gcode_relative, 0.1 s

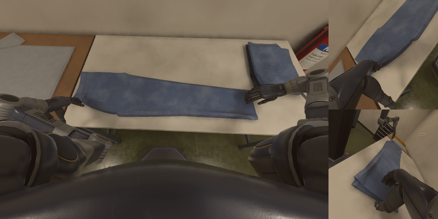R 402 -491 856, 0 15 -99, 4 99 15, 58, tips 15 11 124, 21 83 126, 4 83 125, -12 84 122, -28 86 109. L 326 459 879, -14 5 -99, -91 38 15, 96, tips 15 12 123, 21 -106 124, 4 -106 125, -13 -107 122, -28 -104 102. Base. Head 0 66. Camera 92 -1 1458, 40 0 -91, 0 -100 0

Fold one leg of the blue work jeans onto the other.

T1 G91 G1 X-0.4 Y0.3 Z-1.4 A0.0 B0.0 C0.0 S58.0
